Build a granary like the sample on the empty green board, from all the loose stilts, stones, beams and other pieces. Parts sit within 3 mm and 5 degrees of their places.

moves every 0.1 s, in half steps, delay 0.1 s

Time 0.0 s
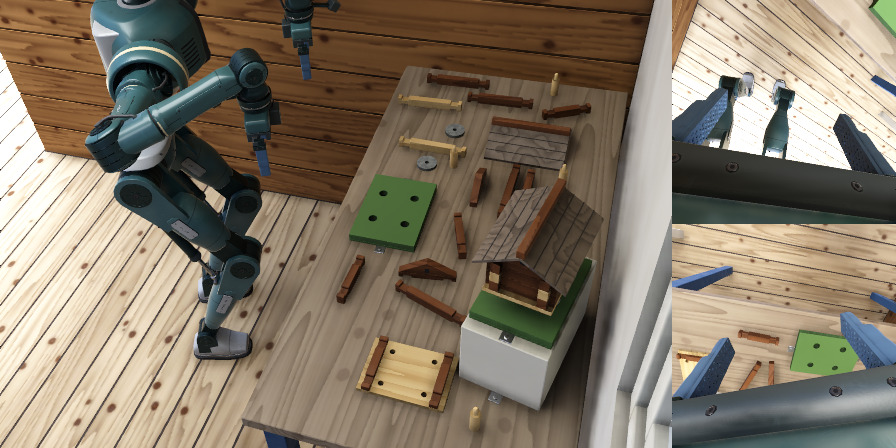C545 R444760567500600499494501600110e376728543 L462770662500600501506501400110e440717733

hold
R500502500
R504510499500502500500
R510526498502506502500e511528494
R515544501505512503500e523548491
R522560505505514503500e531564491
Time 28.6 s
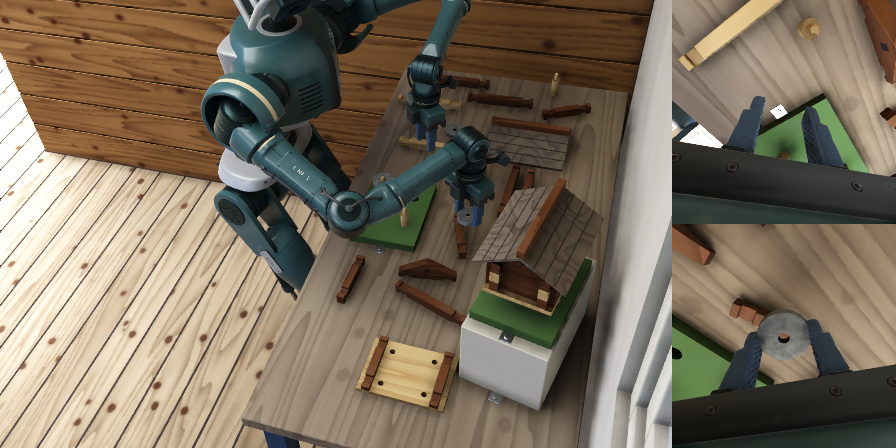C545 R551818568501600500558500419047e485778535 L535812630500600500540500409040e560735697

R419476522503496503500e469462452 L588496567500502500500e468508589
R417480522503496503500e470464457 L588498567500502498500e466508579
R419482524501496504500e472478465 L586500567502504498500
R419488524500496502500e473480471 L589498569
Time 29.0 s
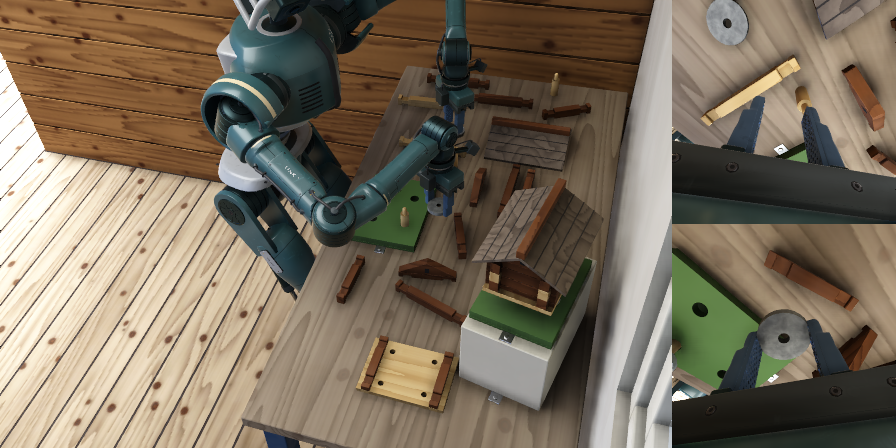C545 R534813573500600501561501421047e479771524 L553811644499600500539500408040e554737716

R423494521500496502500e474482473 L589498569
R438506518502496502500e477490480 L589500569500502500500
R462516512e484506491 L588502567
R481514506500498502500 L588502567500504500500
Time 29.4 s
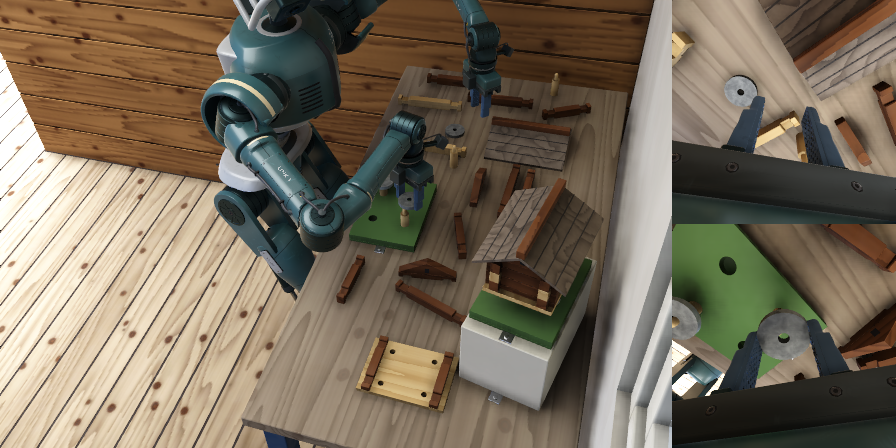C545 R519812577500600501563501423047e473768519 L572811658499600500537500407040e547739727

L589502569
L588502567502502498500
L588502567502502498500
L588502567
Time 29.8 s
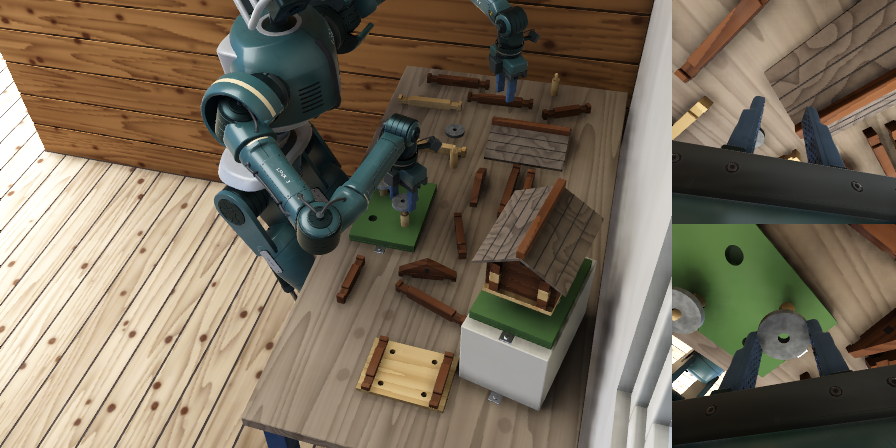C545 R516814578499600501564501423047e472769519 L590812672499600500536501407040e545741730

L588502565502502498500
L588504565502504498500
L588504565e523498466
L586504565
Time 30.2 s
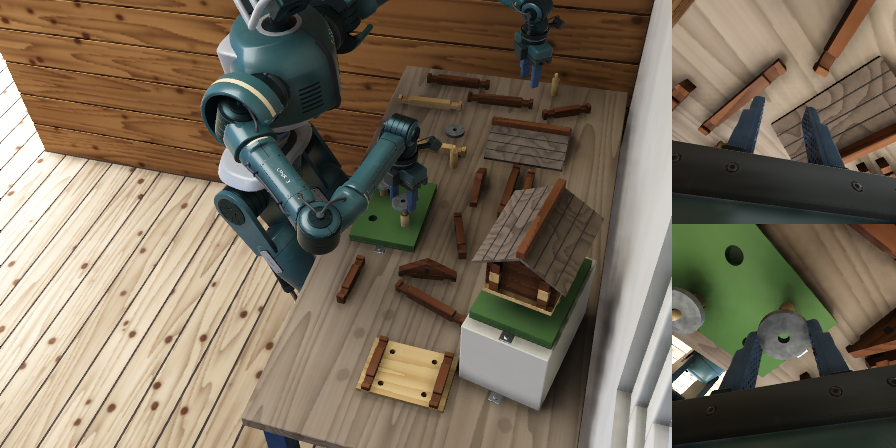C545 R516814578499600501564501423047e472769519 L608812686499600501534501406040e548742727

L586504563500502498500
L573510554
L558512540502502498500
L533508521502502498500
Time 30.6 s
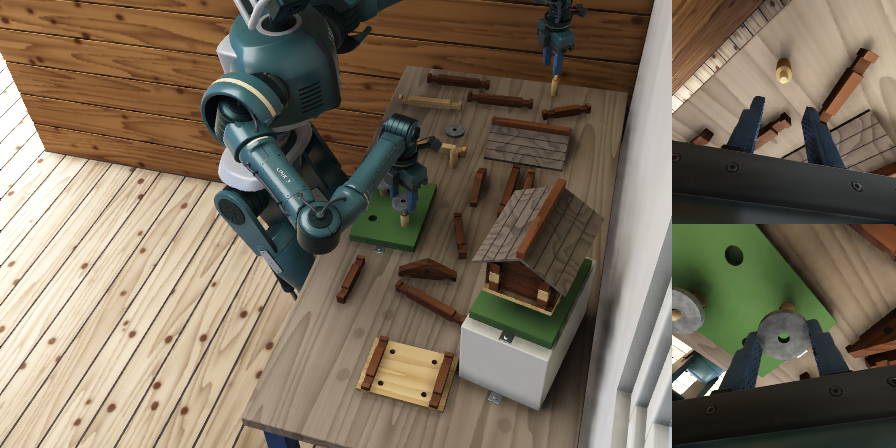C545 R516814578499600501564501423047e472769519 L625814700499600500533500405040e554744716

hold
L502500500
hold
hold
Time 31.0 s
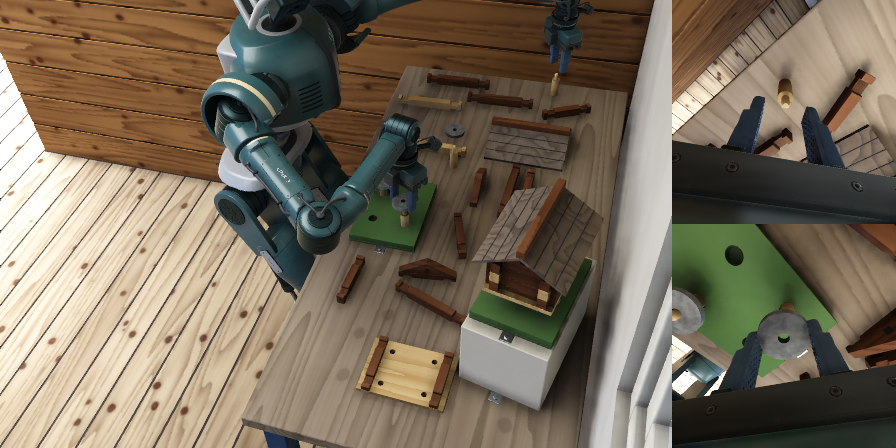C545 R516814578499600501564501423047e472769519 L629815703500600501532501405040e556746712

R502502498500500498500 L499518496
R503504495 L496540493500502502500
R503516497500500498500 L496562493
R502528498 L499574496
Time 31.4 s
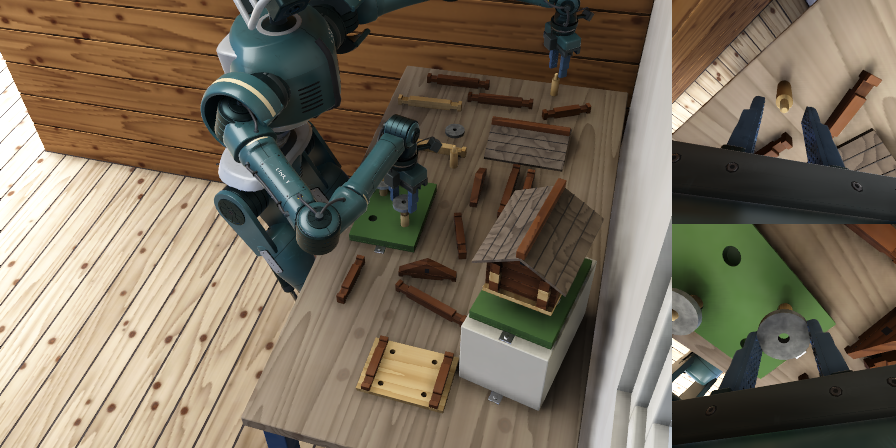C545 R517814577500600501564500423047e472769518 L629820702499600501531501405040e557747711

R500534500 L500566500
R500530500 L500546500
R500520500 L500524500
hold
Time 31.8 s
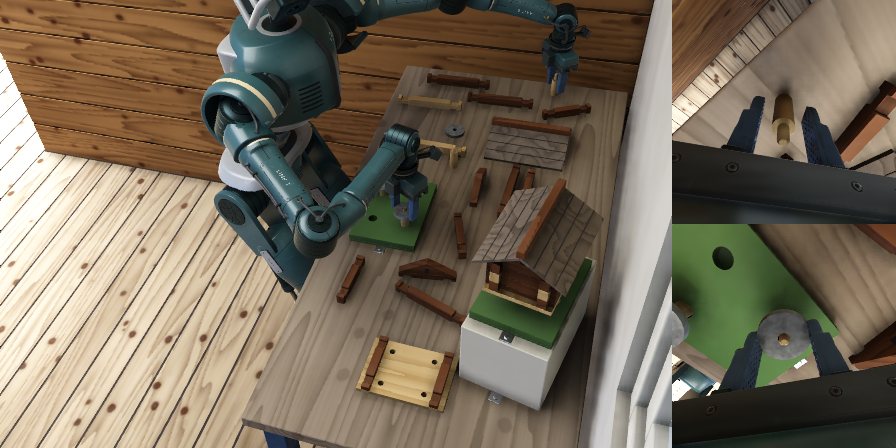C545 R517821577500600500564500423047e471772519 L629832702499600501531501405040e558754707

hold
hold
R500502500500500500518 L500500500500500500460
hold
hold
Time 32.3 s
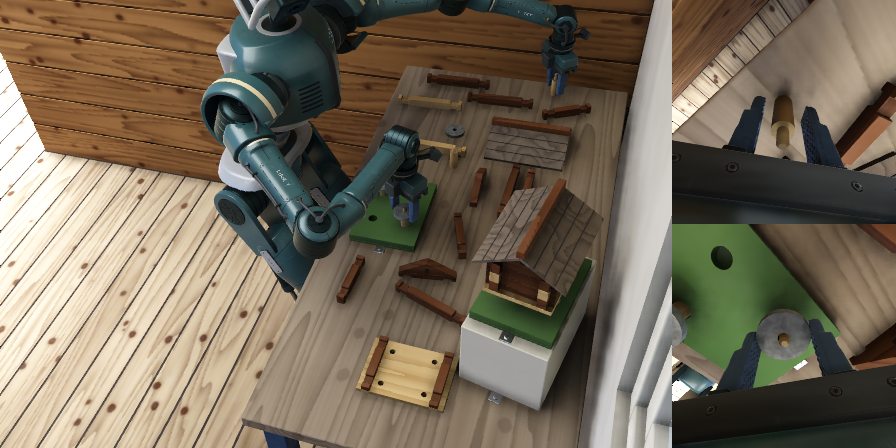C545 R517821577500600500564500423055e470772519 L629832702499600501531501405034e558755706

hold
hold
hold
R500494500 L498490500
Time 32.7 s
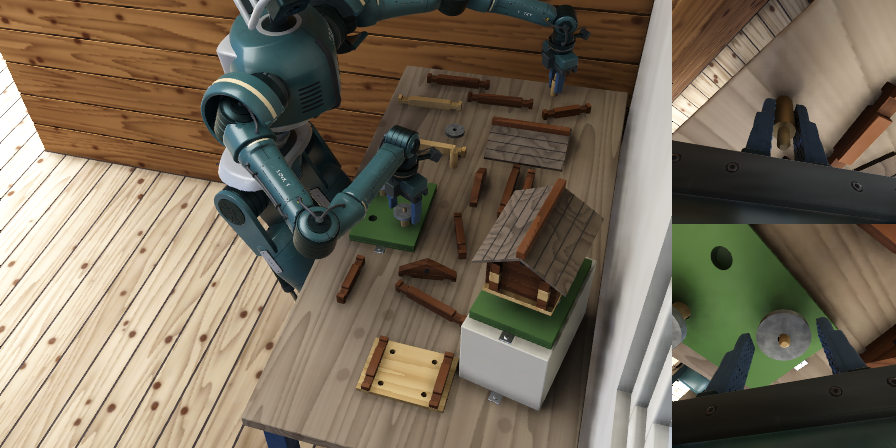C545 R517822577500600500564500423065e470772519 L629832702499600501531501405019e558755706

R502482500 L498470498
R508466498501504496500 L489448488500498500500
R524454497502510491500 L469434472
R543452493504514489503 L448432452498498500500
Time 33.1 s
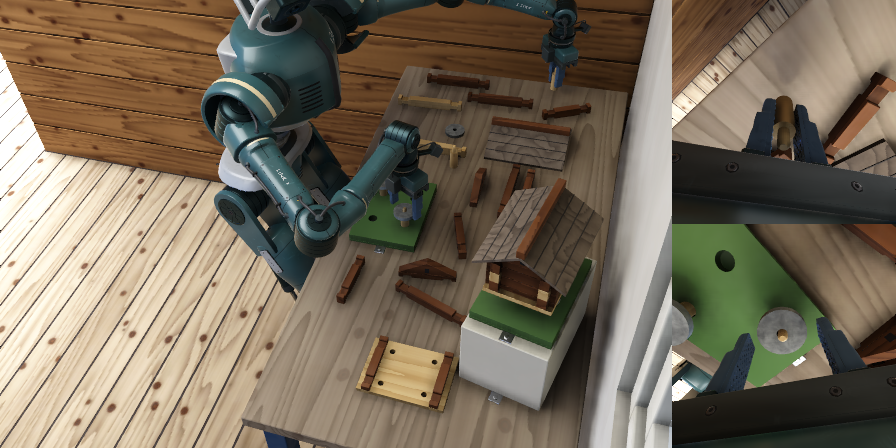C545 R518817577502600501563499422065e471771519 L627825700499600501532501405019e557751710

R563464490506516489500 L436444440498498502500e472454551
R577478487505516487500 L430458432500496502500
R582492484505516485500 L425470428
R585496485505516485500 L422474425498498502500
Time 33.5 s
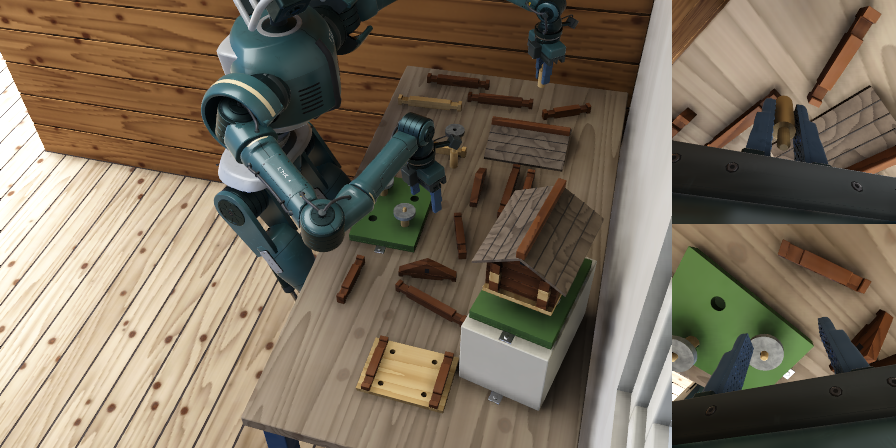C545 R532810575511599504553497415068e474768519 L614814687500600501533501406019e551742721

R585504485505518485500 L422478423498498502500
R584506483505518485500 L422484423498496502500
R584510483505516485500 L420488423
R583510486505516485500 L420488423e504484491
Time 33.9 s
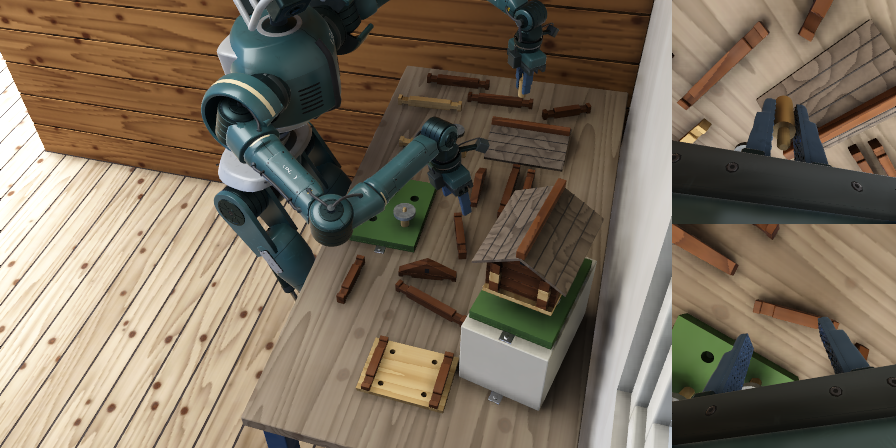C545 R549810571522597505542496409068e478768523 L598810671499600501535501406019e549740725

R583514486505516485500 L422490423500498502500
R584514483505518485500 L419494422500496502500
R584516483505518485500 L419498422
R582516484505516485500 L420498423498498500500
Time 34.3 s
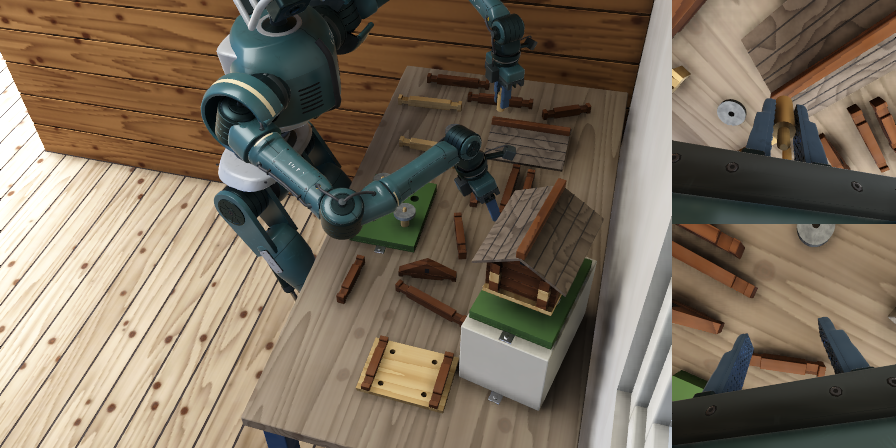C545 R566813568532595506530496405068e483769528 L581808656499600501537501407019e550737722

R582518484504516483500 L420498423498498500500
R582518484504518483500 L420500423e523486448
R582518484505518485500 L422502423500498502500e525482437
R580518482505516485500 L422504423500496502500e525486429
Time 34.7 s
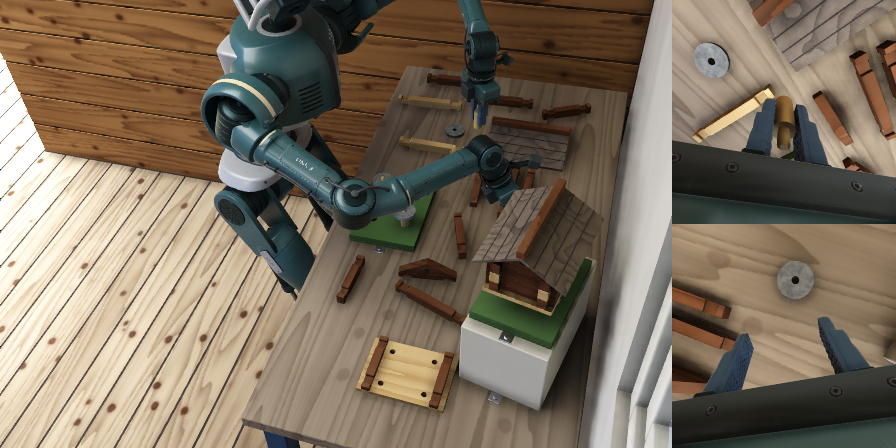C545 R583817565542591505517497402068e489771536 L565808640499600501538501408019e555735713

R576520483505516485500 L420506423e523488425
R566520485503514485500 L420508423498498500500
R551518491502510489500 L420510423498498500500
R533514493502508491500 L420512423498496500500
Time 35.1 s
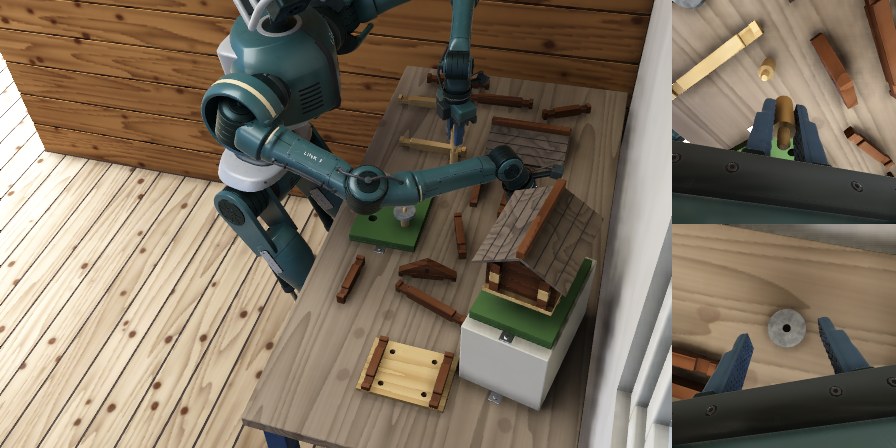C545 R598821562551586503507499400068e496771546 L548809624499600501540501408019e560732697

R516508497 L420516423
L422520425500498500500
L425528428500498500500e494512397
L433536439e488516406
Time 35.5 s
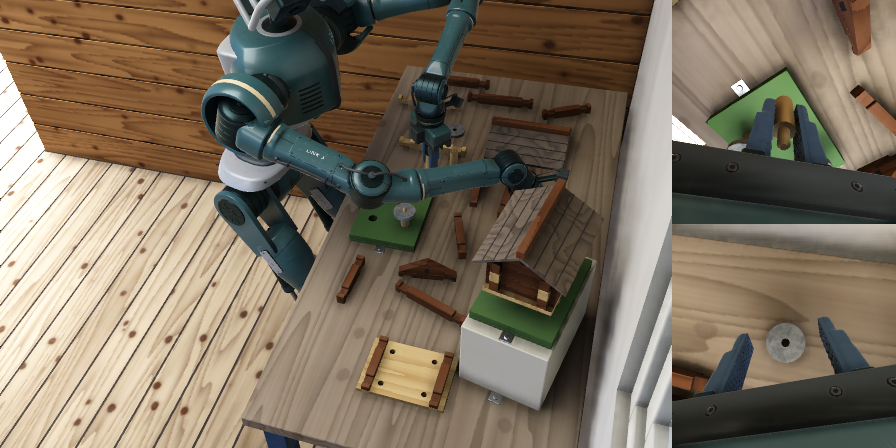C545 R601823561553585502504500400068e498771550 L532813608499600501542501409019e561733675

L454542457498498500500e490522435
L474536475e494522462
L490520490
hold
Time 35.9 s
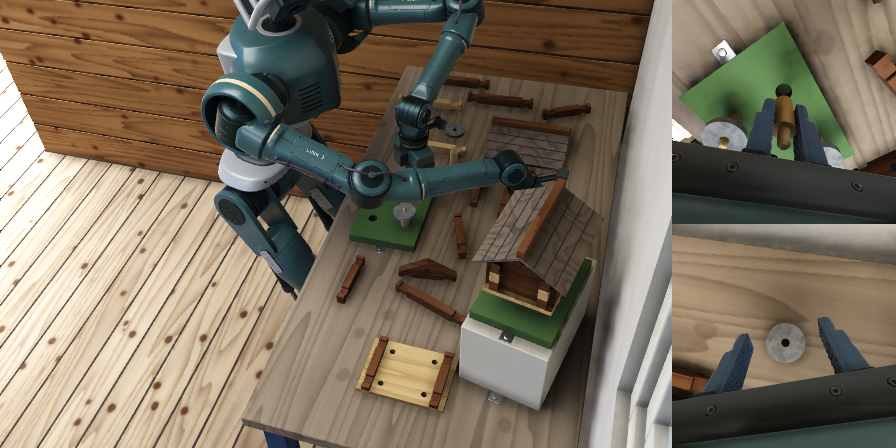C545 R601823561553585502504500400068e498771550 L523820600499600500543500410019e559737660

L500500500
hold
R500506502 L502506502
R500518502 L505520505502500500500
R499534504500500502500 L508534507
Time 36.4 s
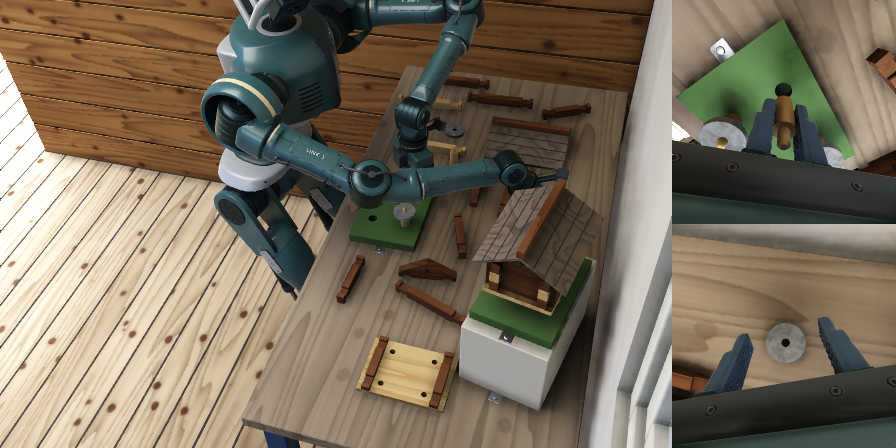C545 R601823561553585502504500400068e498771550 L523821600499600500543500410019e559738660

R497546505 L505536503500500498500
R497548507502500502500 L502534502
R499538504 L500530500
R500526502 L500528502
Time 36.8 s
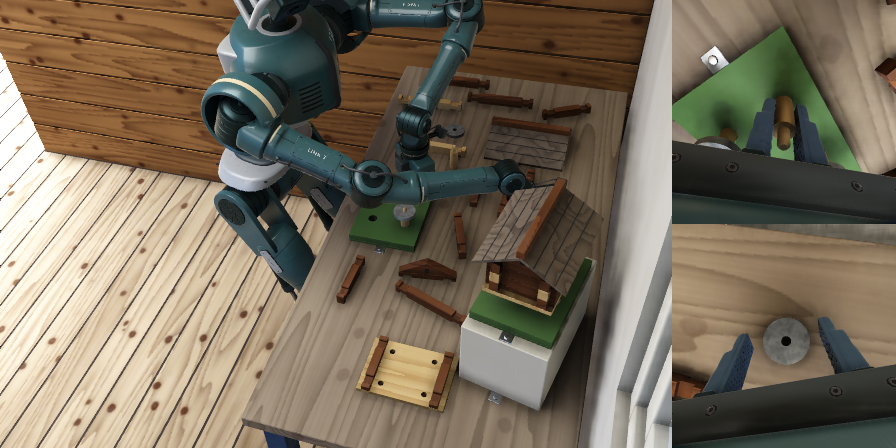C545 R600831562552585503504500400068e498774553 L524827601500600500543500410019e559742659

hold
hold
hold
hold
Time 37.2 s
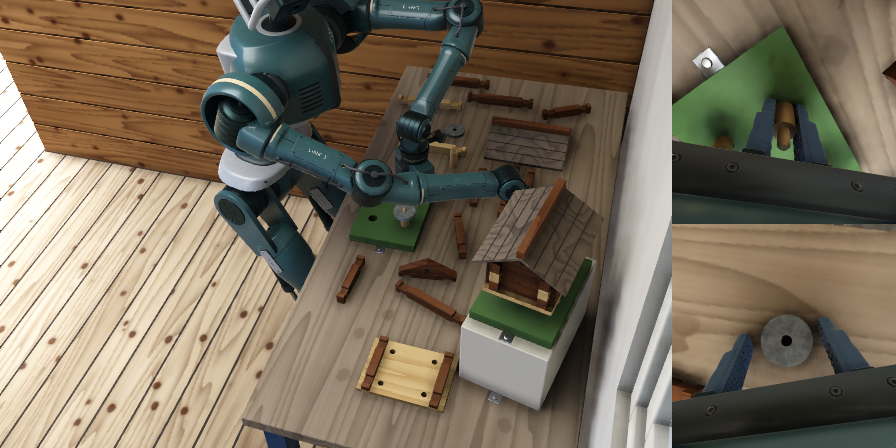C545 R600835563552585503504501400068e498775555 L524830601500600500543500410019e559744659

R502500498500500500460 L500504500502500500514
R502500500500500500460
R500500500500500500460
R500500500500500500460
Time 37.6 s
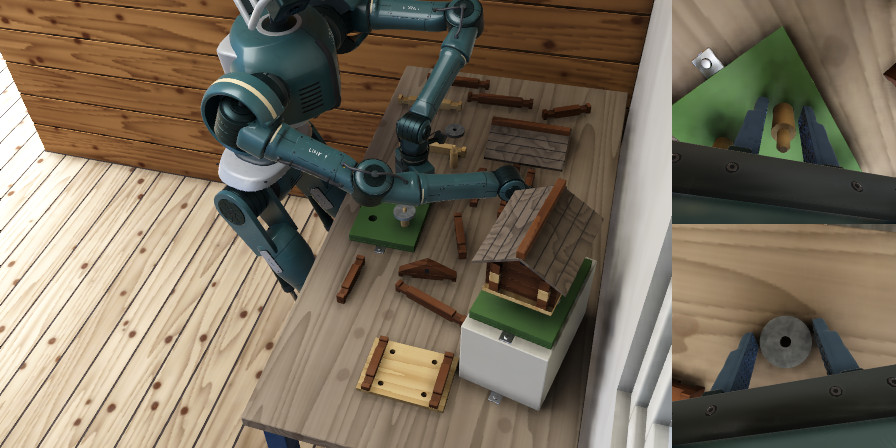C545 R601835563552585503504501400053e499775555 L524831601500600501543501410033e559744658

R500500500500500500490
R500500500500500500490
R498494500500500500490 L500492500
R496480501 L500470500
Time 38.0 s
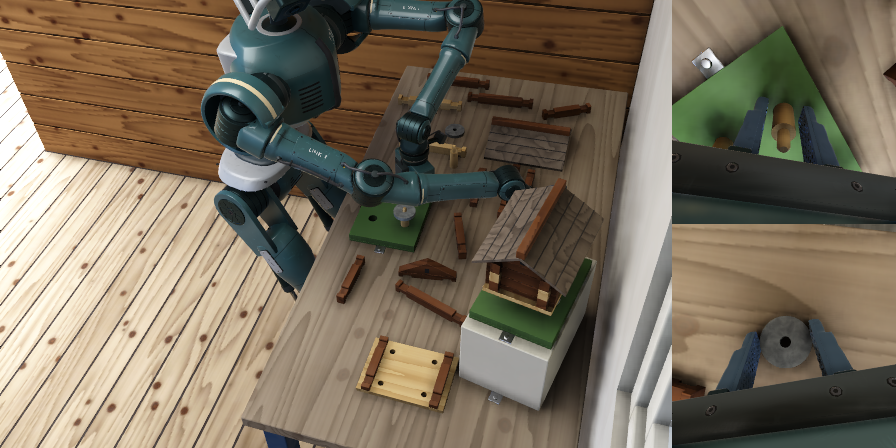C545 R601835563552585503504501400051e499775555 L524831601500600501543501410033e559744658

R487464507500498500500 L500446502
R467454517500496500500 L503430503
R445454529 L513428513
R432462533502496500500 L535442539500502502500e507460560
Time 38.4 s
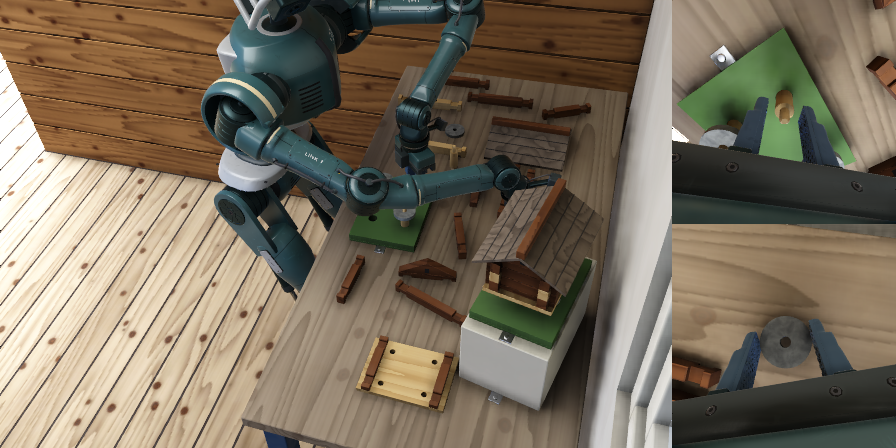C545 R596827565552585503506500400051e496774548 L525819601500600501543500410033e559739661

R424468537502496502500 L555460564500504502535
R423470540500496502500 L566470576500504500500
R423472540500496502500 L569474579
R423476540500496502500 L571478581502504500500
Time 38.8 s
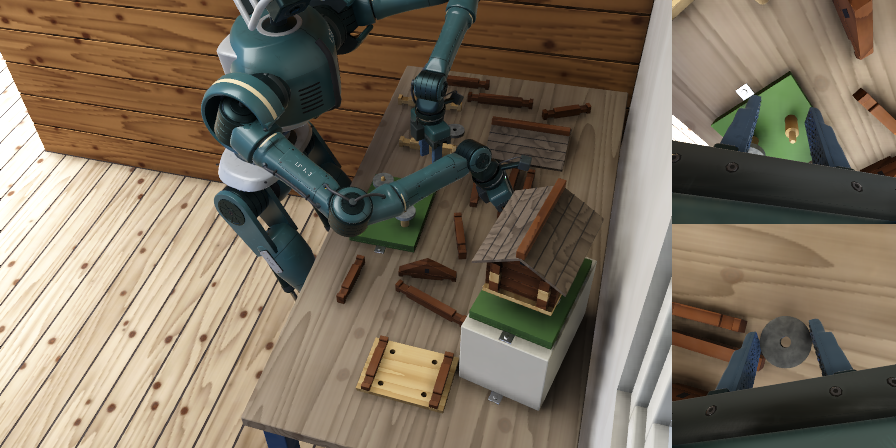C545 R581819572553585505508500400051e487776535 L536811614500600500541500409052e561732678

R421478540500496502500 L571478583
R421480540500496502500 L571480583502504500500e481496600
R420480538502496502500 L571480583500504500500e474498596
R419482540502496502500 L571480583500504500500
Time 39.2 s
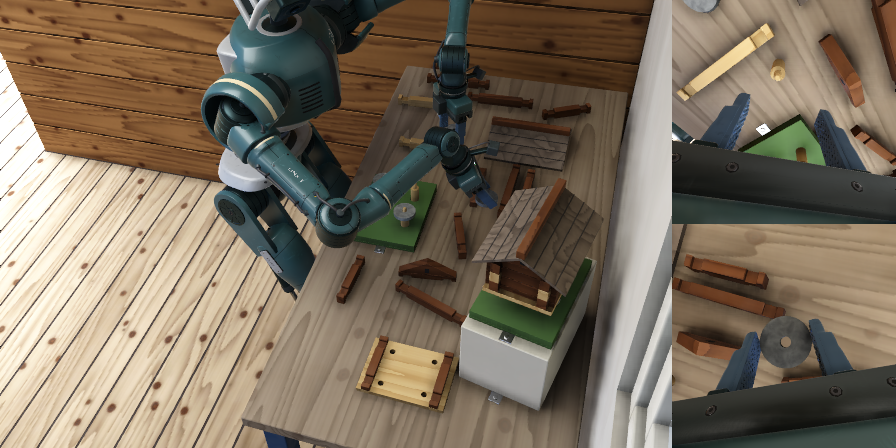C545 R565814580552585506511500401051e481776529 L550806631500600501538501408068e559732700

R419484540500496502500 L571480583502504500500
R421486540500496502500 L571482581502504500500
R421486540500496502500 L571484581502504500500
R419488540500496500500 L571484583502504500500
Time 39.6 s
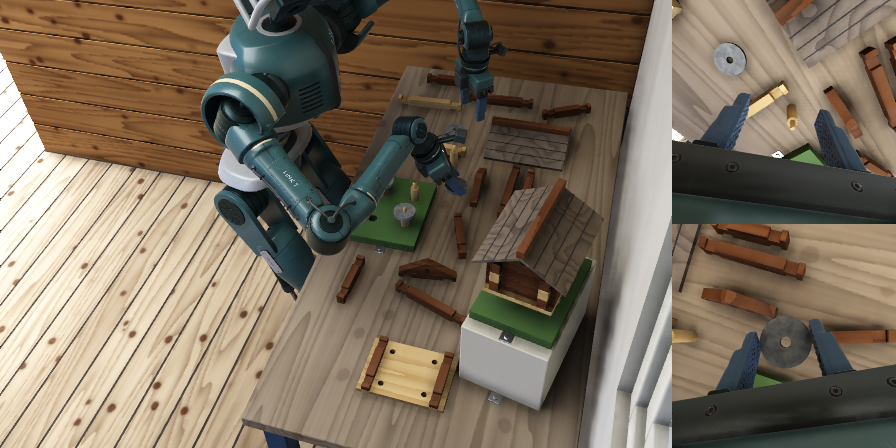C545 R548811588552585508513501401051e476777525 L565803648499600501536501407068e552734718

R421492540500496500500 L571484581502504500500e470510548
R422498538500496502500 L571486581500504500500e470504541
R430504534500496502500 L566490576500504500500e476508532
R448514526 L555496562502504498500e484510522
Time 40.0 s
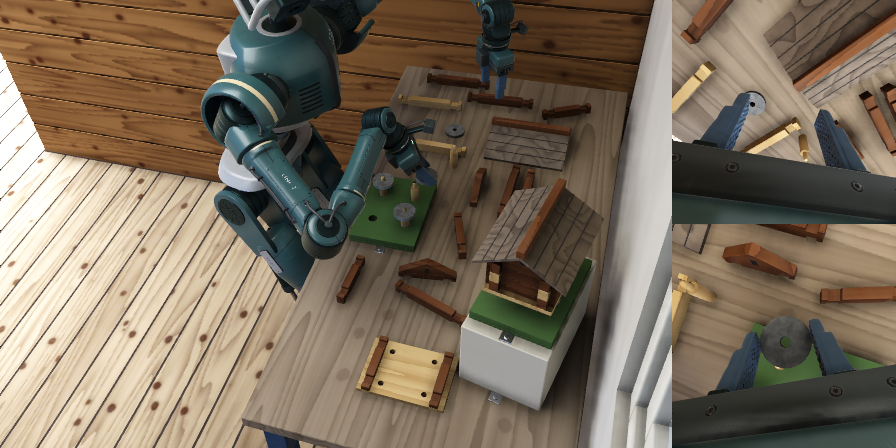C545 R532809596552585509516501401051e474780525 L580800665499600501533501406068e545736729

R469518517500498500500 L536502541
L516502519
L505500505500500500500
hold
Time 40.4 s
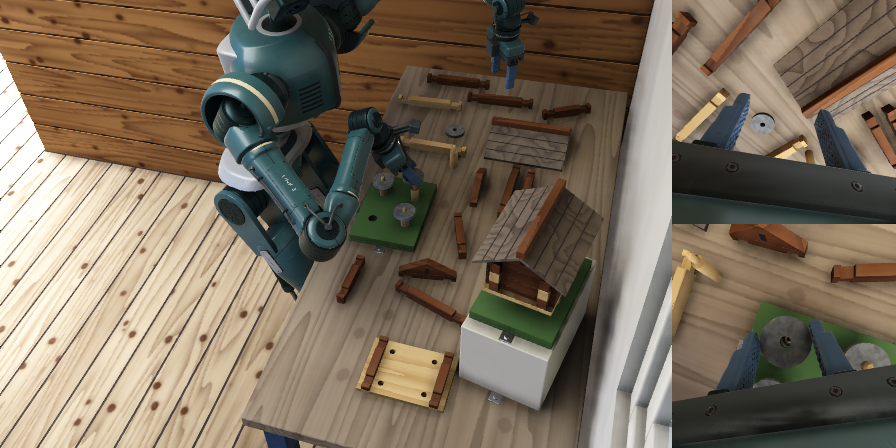C545 R526812599552585510517501402051e472782526 L586800673500600501531501405068e543738732

R500500500
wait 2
R502504498
R503508495498500500500
R503520497
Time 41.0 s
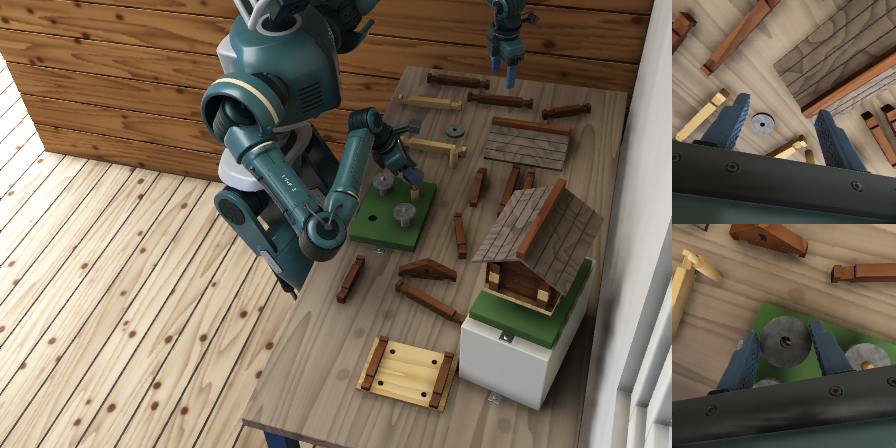C545 R526812599552585510517501402051e472782526 L586799672500600501531501405068e543738732

R502530500
R500534500
R500530498
R498520498
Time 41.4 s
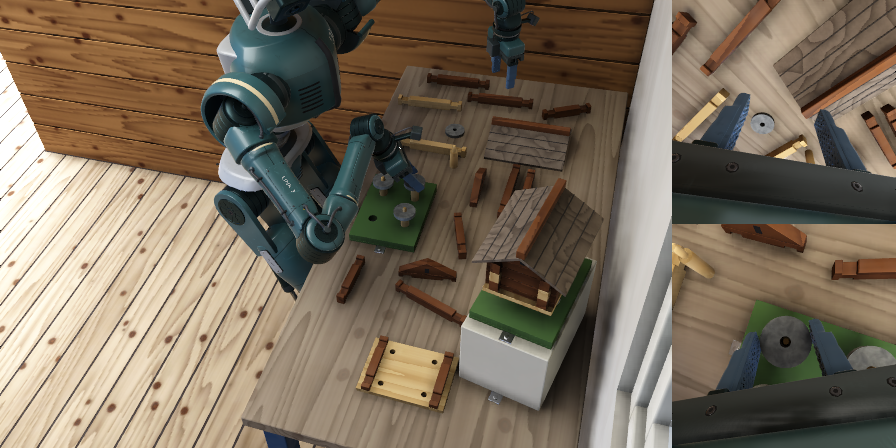C545 R527817599552585509517500402051e471784526 L586799672500600501531501405068e543738732

R500508500
hold
R500502500500500500500
hold
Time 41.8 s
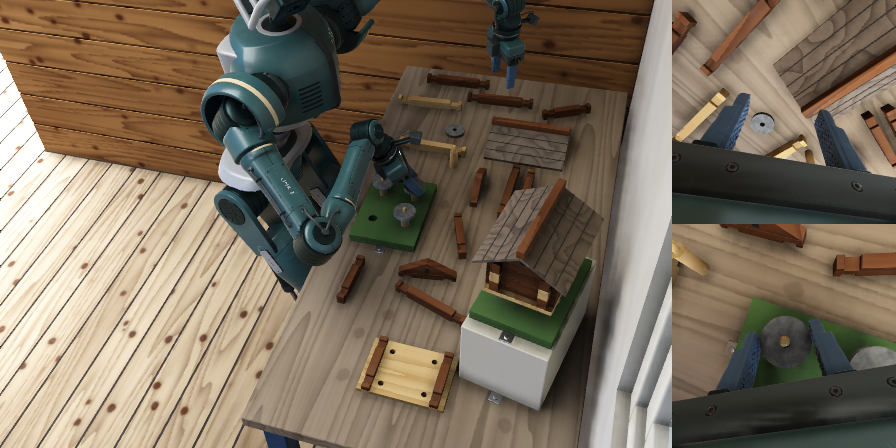C545 R527820599552585509517500402051e470786526 L586799672500600501531501405068e543738732

R500502500500500500514
hold
hold
hold
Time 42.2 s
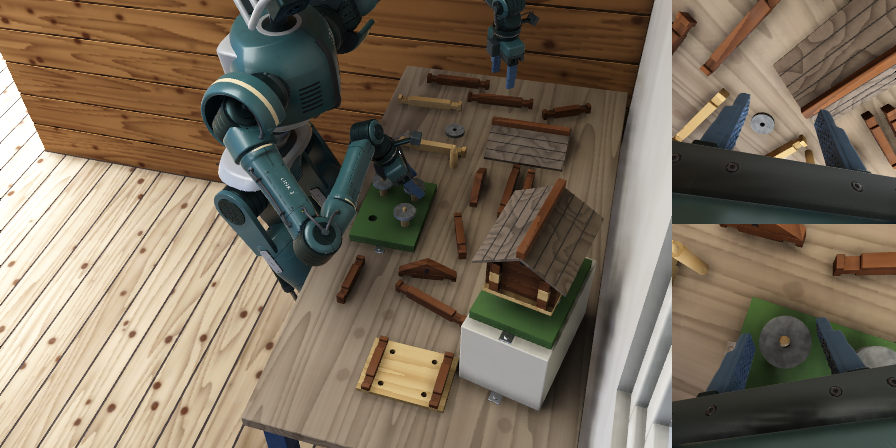C545 R527820599552585509517500402065e469786526 L586799672500600501531501405068e543738732

hold
R500484502
R503466505499498504500
R517456523498496509500
R536460543495494515475
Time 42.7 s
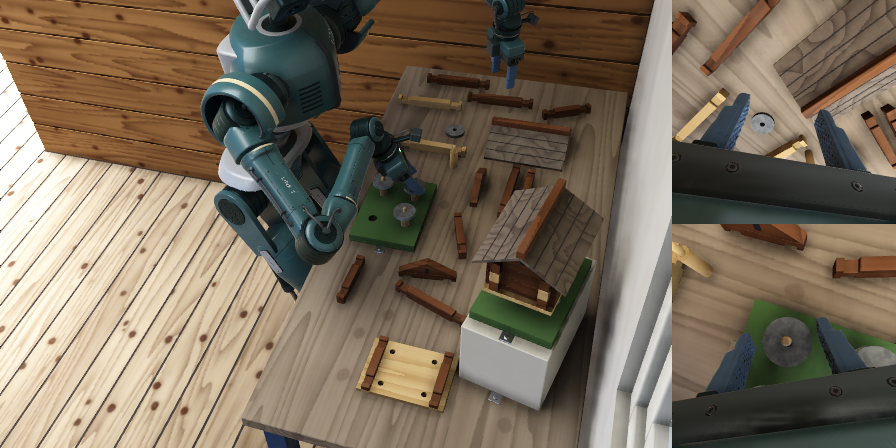C545 R527816599551585509518500402065e471784526 L586799672500600501531501405068e543738732

R552470560494494520500
R558482569494494520500
R559494571496492519500
R561500571496492519500
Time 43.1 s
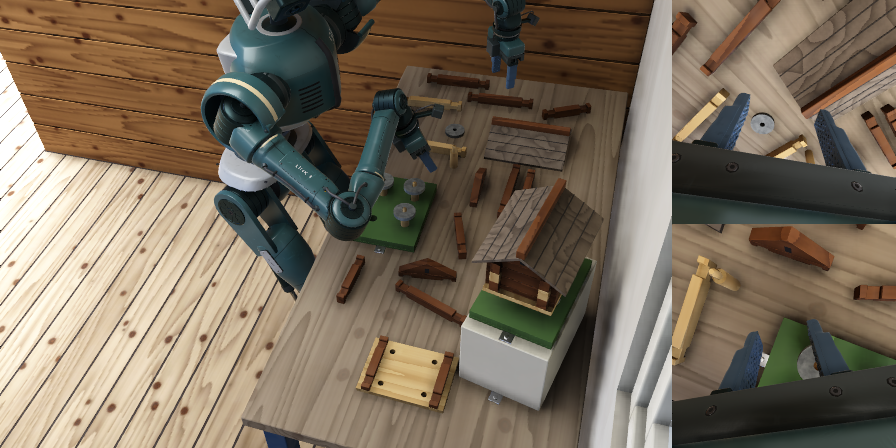C545 R536810610539592508522499402043e488779539 L586799672500600501531501405068e543738732

R560506569496494517500
R558510567496494517500
R547516557495494515500
R534516542496496511500
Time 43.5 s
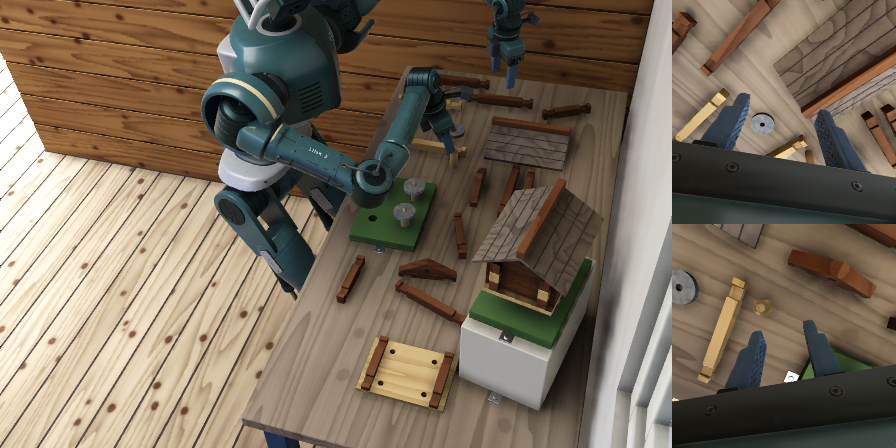C545 R548811625525597507527500404040e499775558 L586799672500600501531501405068e543738732

R519512520499498504500
R508506507
hold
hold
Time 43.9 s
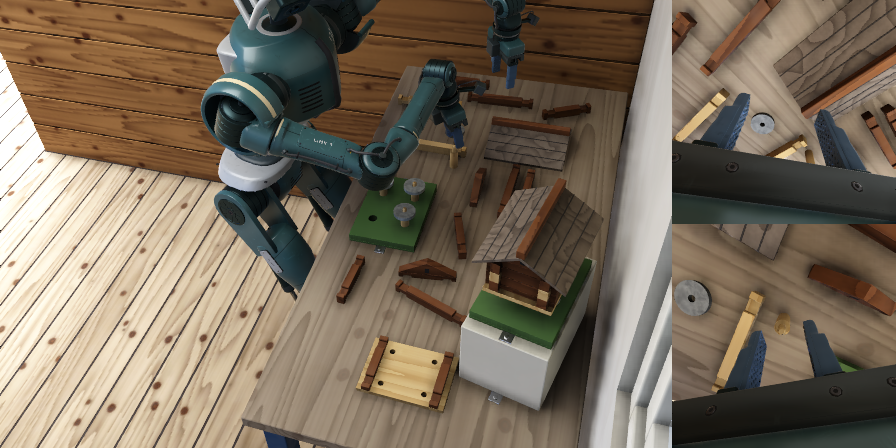C545 R553814631520598506529500404040e502773566 L586799672500600501531501405068e543738732

R497522503
R493544506500498502500
R495562503
R498566502
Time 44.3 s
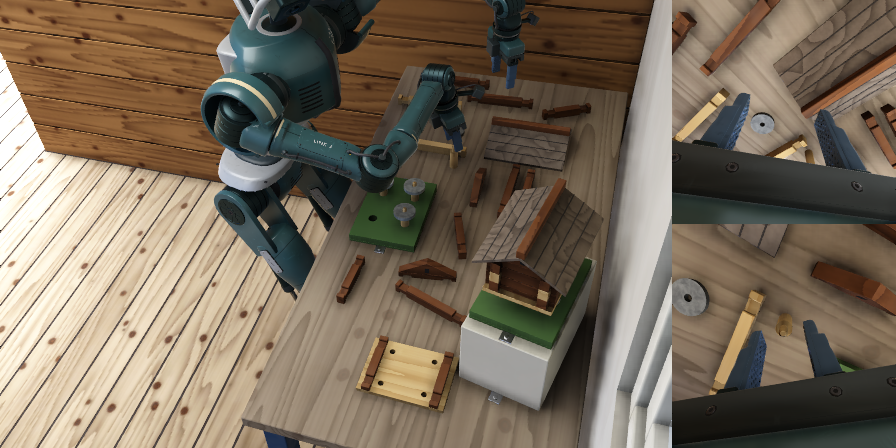C545 R552818632519598507530501405040e501775566 L586799672500600501531501405068e543738732

R500558500
R500542500
R500520500502500498500
hold
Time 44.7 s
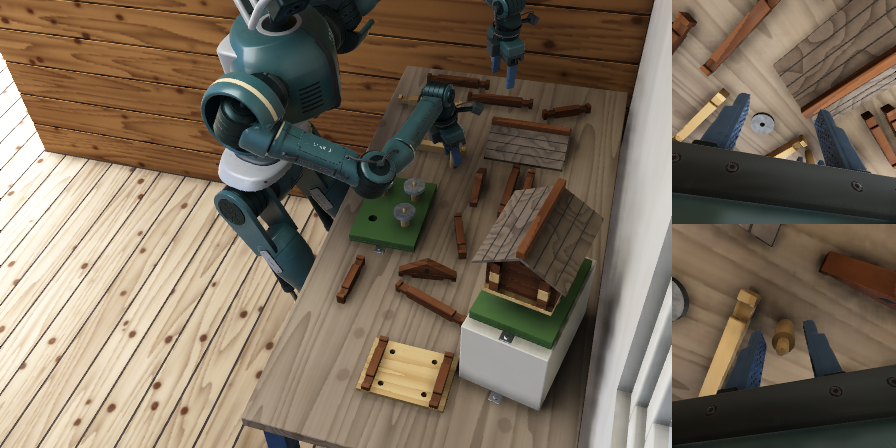C545 R552830632519598507530501405040e500780567 L586799672500600501531501405068e543738732

hold
R500498500500500500460
hold
hold
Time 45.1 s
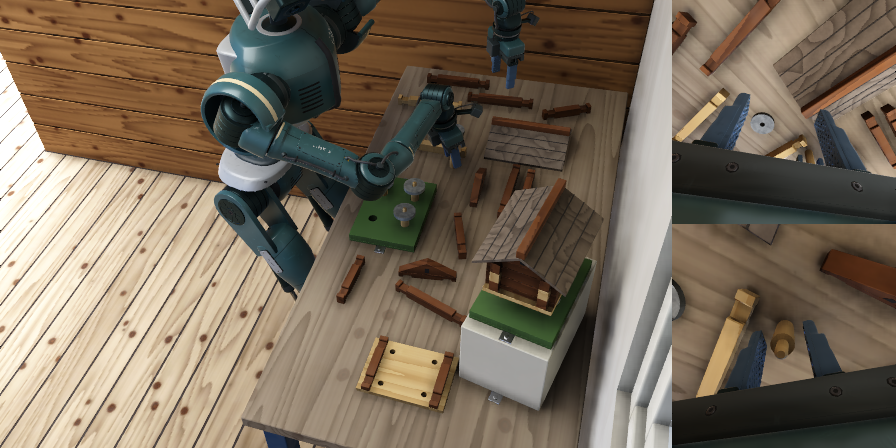C545 R552831632520598507530501405035e499780566 L586799672500600501531501405068e543738732

hold
hold
hold
R500498500 L498500500
R498478498 L491500498
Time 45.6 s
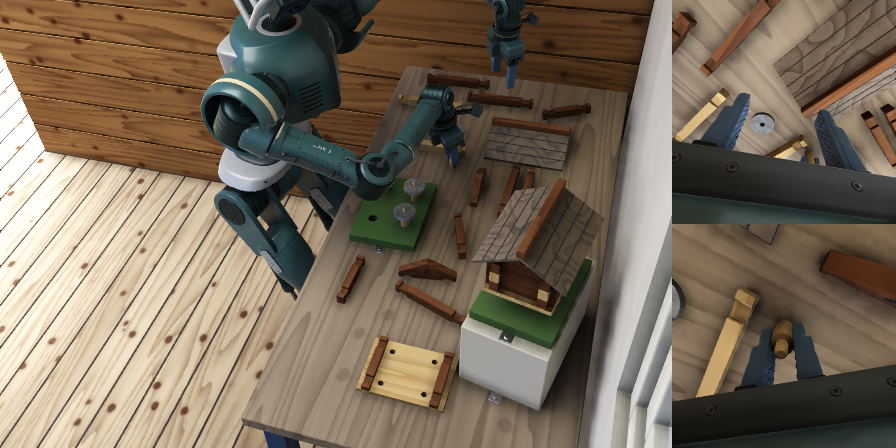C545 R552831632520598507530501405019e499780566 L586799672500600501531501405068e543738732

R492456493500502500500 L481500498
R475436479 L466510495
R457430462500504502500 L456524495
R441436447500506502500 L450538495
